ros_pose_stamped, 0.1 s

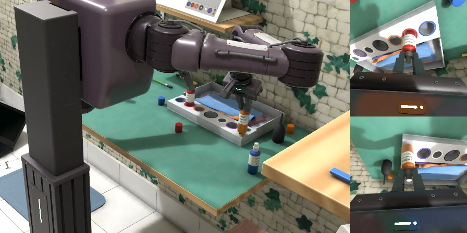R 478 -181 142, 42 9 -90, -20 98 0, 16. L 505 81 113, 37 -21 -91, 50 87 0, 16. Base. Camera -694 -990 852, 64 61 -48, 71 -71 5
right_pose: {position: {x: 0.4776, y: -0.1810, z: 0.1424}, orientation: {x: -0.098, y: 0.971, z: 0.024, w: 0.218}}
right_gripper: {position: 0.0163}
left_pose: {position: {x: 0.5047, y: 0.0813, z: 0.1132}, orientation: {x: 0.254, y: 0.943, z: -0.056, w: 0.209}}
left_gripper: {position: 0.0162}
base: {forward: 0.0000, left: 0.0000, turn_left: 0.000}

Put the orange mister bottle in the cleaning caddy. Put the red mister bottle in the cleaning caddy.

right_pose: {position: {x: 0.4774, y: -0.1810, z: 0.1427}, orientation: {x: -0.098, y: 0.971, z: 0.024, w: 0.218}}
right_gripper: {position: 0.0000}
left_pose: {position: {x: 0.5050, y: 0.0808, z: 0.1070}, orientation: {x: 0.254, y: 0.943, z: -0.056, w: 0.210}}
left_gripper: {position: 0.0000}
